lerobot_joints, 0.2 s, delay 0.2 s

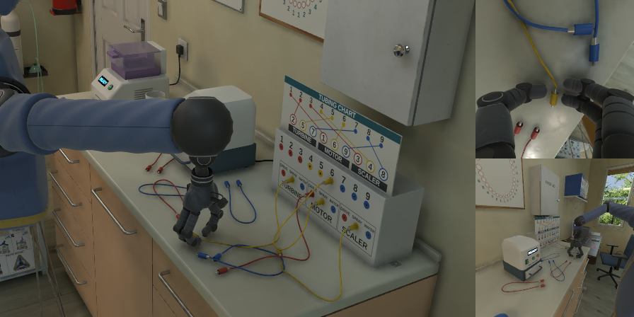R joints 114 51 -124 132 -69 1 -42, 558 -274 910, 0 1 -100, -87 -49 0, 24, tips 0 -24 159, 15 23 160, -15 23 160. Torso joints 685. Base. Camera 79 -1747 1909, 33 84 -44, 94 -34 5
{"j1.pos": 113.6, "j2.pos": 50.7, "j3.pos": -124.0, "j4.pos": 132.3, "j5.pos": -68.8, "j6.pos": 0.9, "j7.pos": -41.9, "grip.pos": 16, "thumb_x.pos": 0.0, "thumb_y.pos": -23.9, "thumb_z.pos": 158.7, "index_x.pos": 15.2, "index_y.pos": 22.8, "index_z.pos": 159.7, "middle_x.pos": -15.2, "middle_y.pos": 22.5, "middle_z.pos": 160.1, "t1.pos": 684.7, "forward.pos": 0.0, "left.pos": 0.0, "turn_left.pos": 0.0}

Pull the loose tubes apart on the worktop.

{"j1.pos": 116.3, "j2.pos": 51.0, "j3.pos": -123.3, "j4.pos": 133.0, "j5.pos": -70.0, "j6.pos": 3.6, "j7.pos": -41.4, "grip.pos": 16, "thumb_x.pos": 0.0, "thumb_y.pos": -24.1, "thumb_z.pos": 158.6, "index_x.pos": 15.2, "index_y.pos": 23.0, "index_z.pos": 159.6, "middle_x.pos": -15.2, "middle_y.pos": 22.4, "middle_z.pos": 159.6, "t1.pos": 686.2, "forward.pos": 0.0, "left.pos": 0.0, "turn_left.pos": 0.0}
